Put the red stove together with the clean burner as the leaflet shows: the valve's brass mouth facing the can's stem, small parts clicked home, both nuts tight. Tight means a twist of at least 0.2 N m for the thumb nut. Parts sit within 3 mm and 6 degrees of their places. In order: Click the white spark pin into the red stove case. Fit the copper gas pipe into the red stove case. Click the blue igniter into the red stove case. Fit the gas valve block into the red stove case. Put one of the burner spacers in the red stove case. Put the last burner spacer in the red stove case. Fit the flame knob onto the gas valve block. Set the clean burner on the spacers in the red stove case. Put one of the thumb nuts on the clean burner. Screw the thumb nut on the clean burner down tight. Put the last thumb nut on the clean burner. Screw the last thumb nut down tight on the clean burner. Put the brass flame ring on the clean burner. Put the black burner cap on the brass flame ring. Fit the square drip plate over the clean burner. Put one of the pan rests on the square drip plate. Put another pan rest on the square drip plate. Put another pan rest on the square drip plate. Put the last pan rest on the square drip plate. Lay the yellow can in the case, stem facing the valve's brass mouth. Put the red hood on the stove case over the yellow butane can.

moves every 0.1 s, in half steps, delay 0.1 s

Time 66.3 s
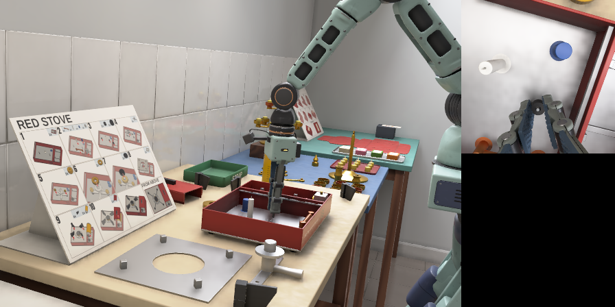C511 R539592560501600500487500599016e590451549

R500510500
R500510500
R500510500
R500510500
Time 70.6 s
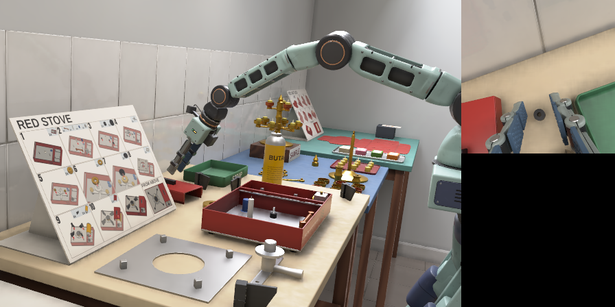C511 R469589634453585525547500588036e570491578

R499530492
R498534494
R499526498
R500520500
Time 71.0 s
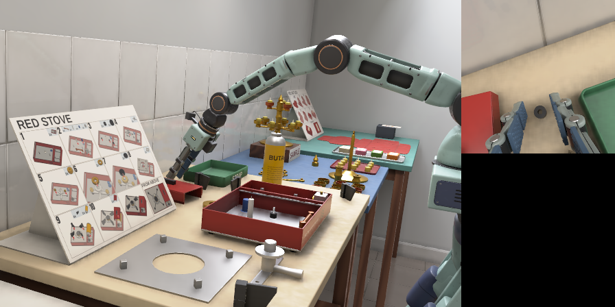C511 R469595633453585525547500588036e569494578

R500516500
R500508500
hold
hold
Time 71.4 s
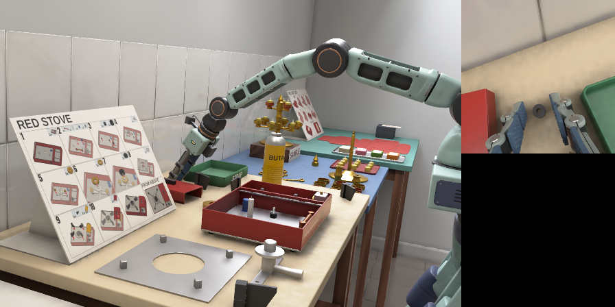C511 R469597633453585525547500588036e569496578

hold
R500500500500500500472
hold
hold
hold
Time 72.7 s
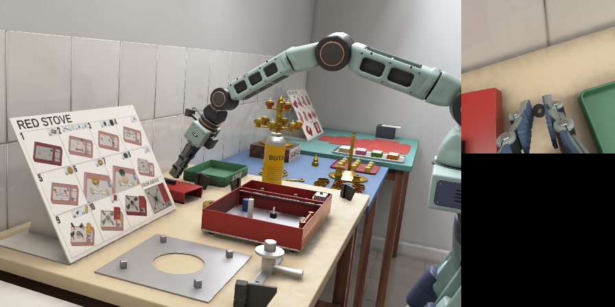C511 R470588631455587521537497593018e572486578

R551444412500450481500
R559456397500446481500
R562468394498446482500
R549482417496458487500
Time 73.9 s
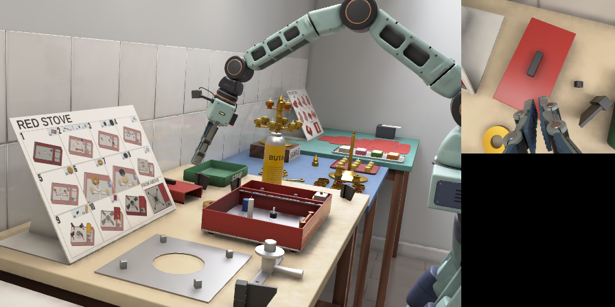C511 R486575604465594500487495599007e582467576

R501484516497522497500
R504486530494534496500
R505492547494546494500
R503498556494556494500
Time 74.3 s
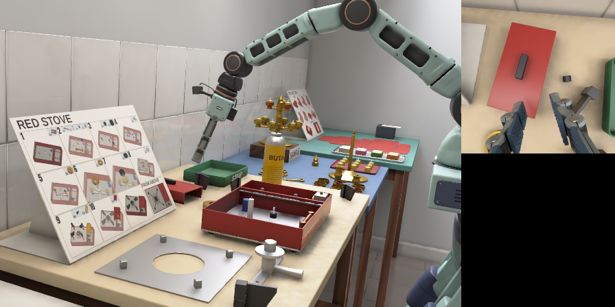C511 R487572610469595505511499599036e581468574

R501502563496562493500
R505508566496562495500
R505514561497560497500
R505520553499556498500
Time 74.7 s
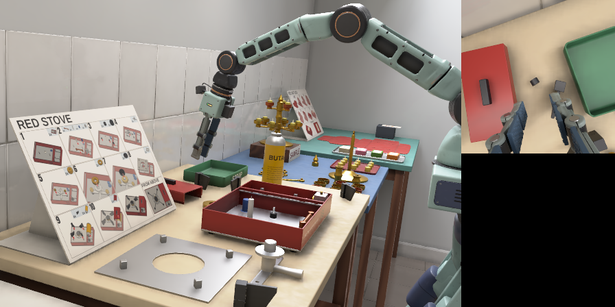C511 R488573624478596514555501584036e575476573

R500526540502548499500
R500530525503540501500
R501528516501534502500
R502524506501524502500
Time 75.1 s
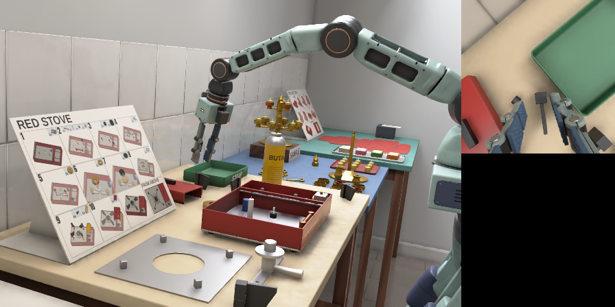C511 R488579630483596521578500562036e571484572

R500516500503514501500
R500506500
R501500502500502500500
hold
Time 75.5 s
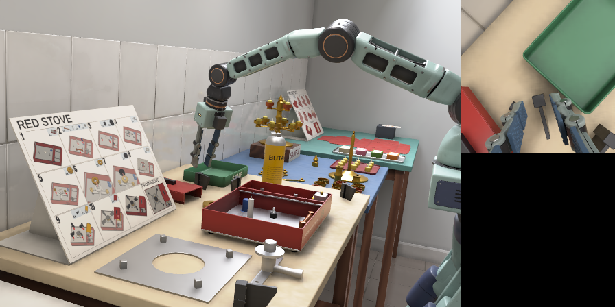C511 R488581630484596523582500557036e570485571

hold
R500516500
R498530501
R498536501
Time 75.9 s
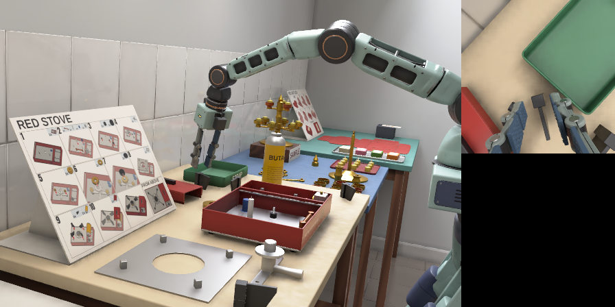C511 R488584630484596523582500557036e569487571

R500528500
R501522502
R501518502
R500510500
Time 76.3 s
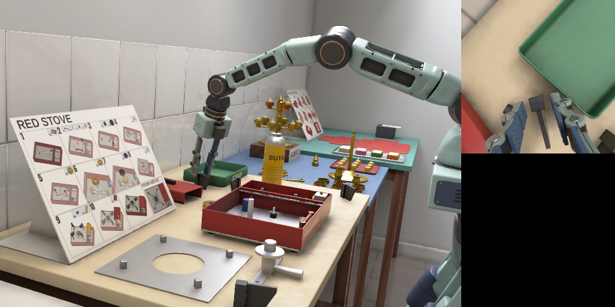C511 R488590631484596523582500557036e569490572

hold
hold
hold
R500500500500500500472
hold
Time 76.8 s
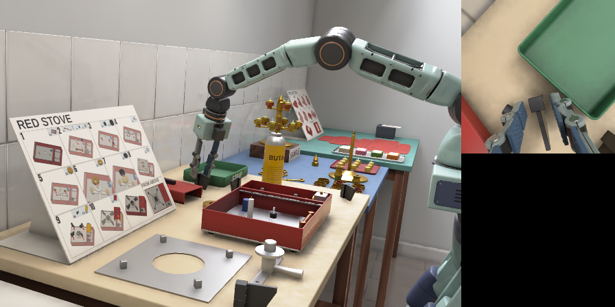C511 R488590630484596523582500557036e569490572

hold
hold
hold
hold
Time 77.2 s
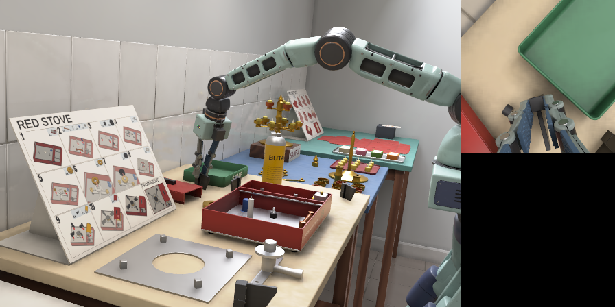C511 R488590630484596523582500557018e569490572

R500496500
R500484500
R503472495
R515472476500498500500
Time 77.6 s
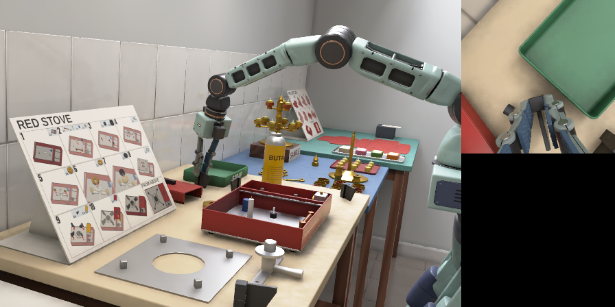C511 R488588630484596523582500557018e569489572

R528480455500496500500
R534486443499496498500
R537496440499496498500
R531504448
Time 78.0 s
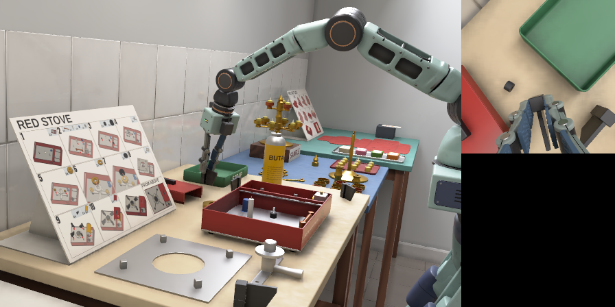C511 R495584619483596522580500559018e573475563

R526508456499498498500
R518512471499498498500
R512516484
R504510492
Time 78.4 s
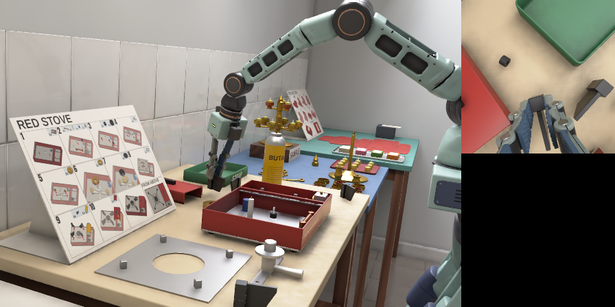C511 R499586612483596522580500560018e574471559

hold
hold
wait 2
R500502500
R500506500
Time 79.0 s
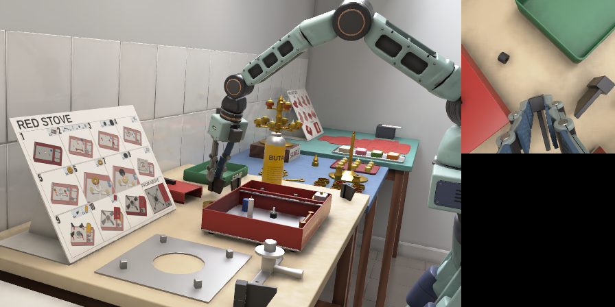C511 R499587612483596522580500560018e574472559

R500508500
R500508500500498500500
R500508500
R500508500
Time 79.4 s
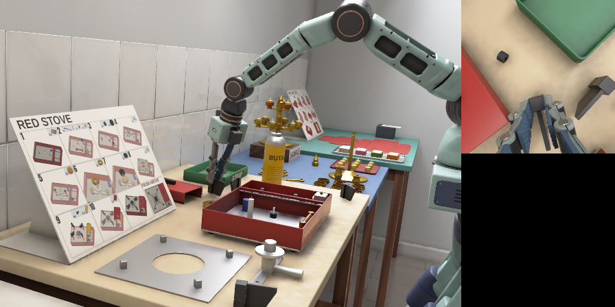C511 R499589612483596522579500561018e574473559

R500508500
R500508500
R500508500
R500500500
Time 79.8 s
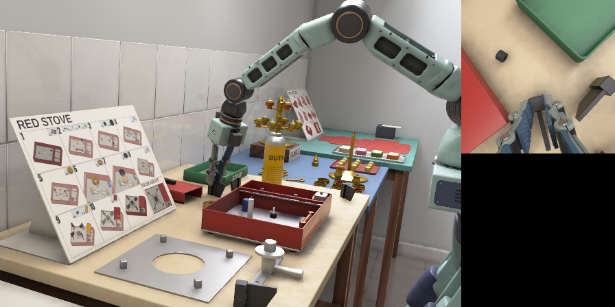C511 R499590612483596522579500561018e573473559

hold
hold
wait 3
R500500500500500500519
hold
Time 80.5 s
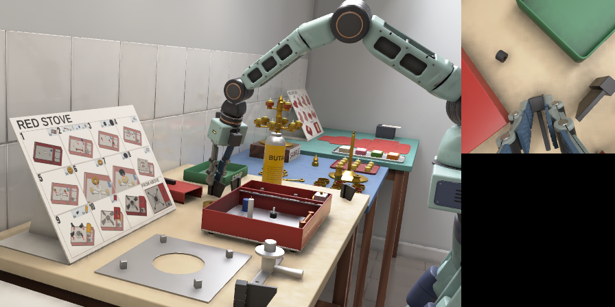C511 R499590612483596522579500561018e573473559

hold
hold
hold
R500486500
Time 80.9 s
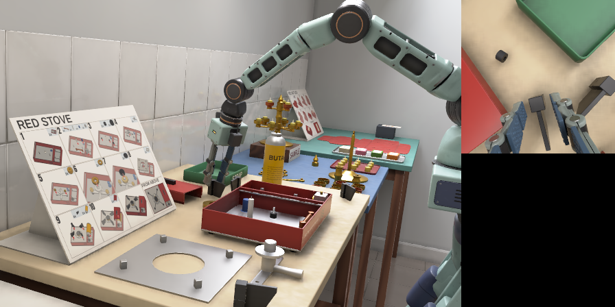C511 R499590612483596522579500561037e573473559

R498468501
R486460509501486502500
R470466518502466508500
R453480530504452511500
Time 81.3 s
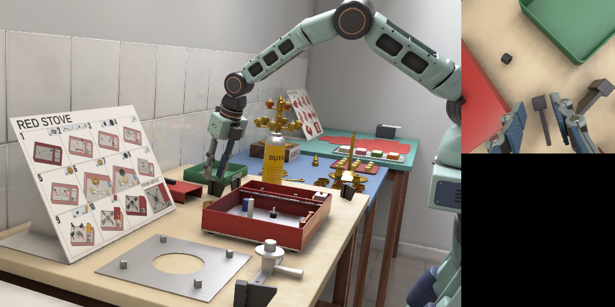C511 R497584613480596521574501567037e576470562

R438490537504446513500
R437500539507446515500
R443508538507450517500
R455512529509458516500
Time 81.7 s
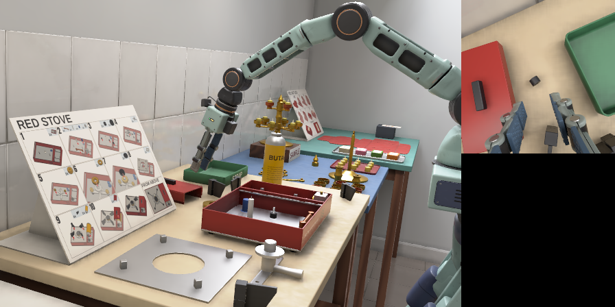C511 R485582620465593514542503590037e578475578

R467520521509468514500
R478524511506474511500
R489520506504482507500
R498512501504490505500
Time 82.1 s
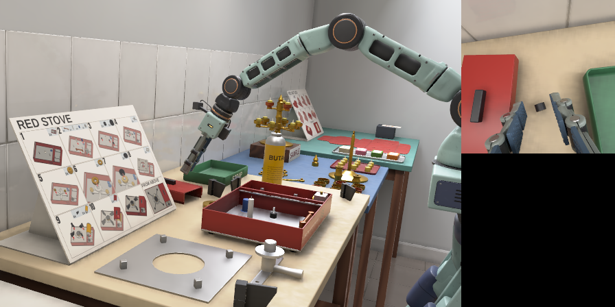C511 R478587624455589509520500598037e579480587

R500504500
hold
hold
R499516496498500501497
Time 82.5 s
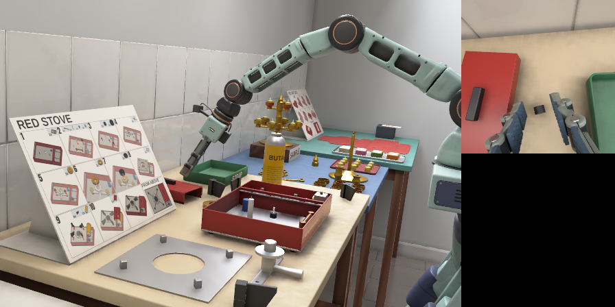C511 R478588624453588509517500598037e579480587

R498532494
R499540496
R501536497
R502528499
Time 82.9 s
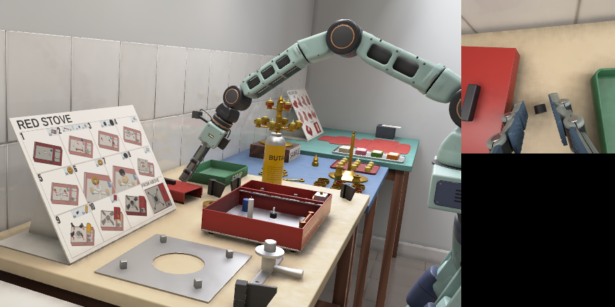C511 R478594623453588508517500598034e578484589

R501522502
hold
R500504500
hold
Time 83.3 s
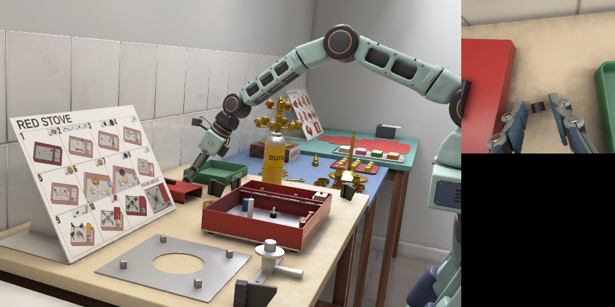C511 R478598624453588508517500598034e577486589

hold
R500500500500500500474
hold
hold
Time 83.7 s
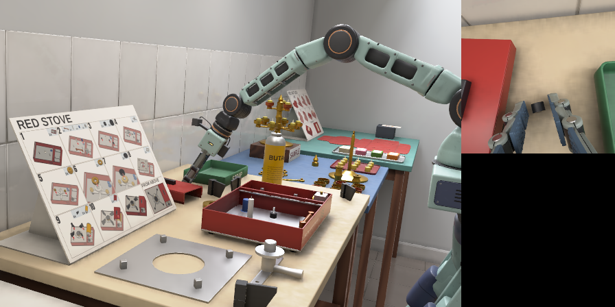C511 R478598624453588508517500598022e577486589

hold
R500500500
hold
R500498500
R500484500498504501500
